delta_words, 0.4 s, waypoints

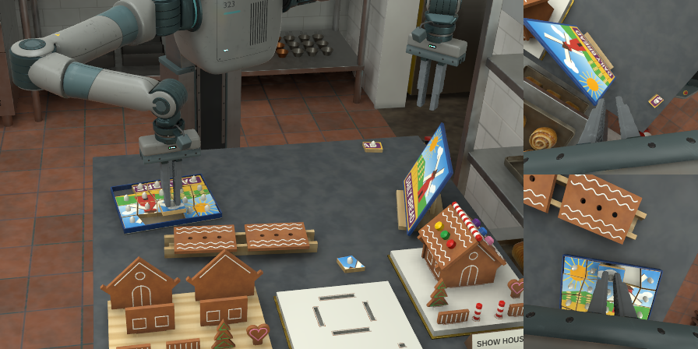R -178 986 1497, 1 100 0, -94 1 -34, 11. L 424 809 1681, 0 100 0, -81 0 58, 22. Base. Camera 1048, 2 52 85, 100 -3 0

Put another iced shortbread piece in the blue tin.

R left 4 down 2 ccw 1 close 2 L right 0 B500500500
